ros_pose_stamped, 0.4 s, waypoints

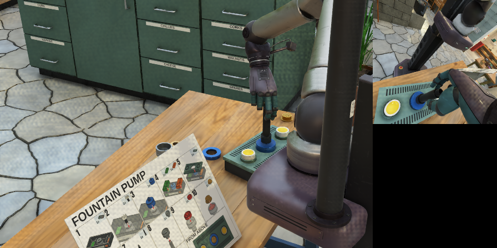R 379 -246 177, 0 0 -100, -76 65 0, 30, tips 15 24 124, 24 69 125, 6 69 125, -10 40 66, -22 39 59. Base. Camera -495 982 1017, 61 -61 -50, -73 -68 -4
pose: {position: {x: 0.3793, y: -0.2463, z: 0.1774}, orientation: {x: -0.419, y: 0.908, z: 0.000, w: 0.003}}
gripper: {position: 0.0301}
thumb: {thumb_x: 0.0152, thumb_y: 0.0242, thumb_z: 0.1241}
index: {index_x: 0.0240, index_y: 0.0694, index_z: 0.1254}
middle: {middle_x: 0.0064, middle_y: 0.0693, middle_z: 0.1254}
ring: {ring_x: -0.0100, ring_y: 0.0404, ring_z: 0.0657}
little: {little_x: -0.0216, little_y: 0.0386, little_z: 0.0592}
base: {forward: 0.0000, left: 0.0000, turn_left: 0.000}

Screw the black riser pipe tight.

pose: {position: {x: 0.3822, y: -0.2455, z: 0.1776}, orientation: {x: -0.645, y: 0.764, z: 0.001, w: -0.002}}
gripper: {position: 0.0304}
thumb: {thumb_x: 0.0154, thumb_y: 0.0244, thumb_z: 0.1241}
index: {index_x: 0.0237, index_y: 0.0698, index_z: 0.1254}
ring: {ring_x: -0.0100, ring_y: 0.0404, ring_z: 0.0658}
little: {little_x: -0.0210, little_y: 0.0386, little_z: 0.0588}
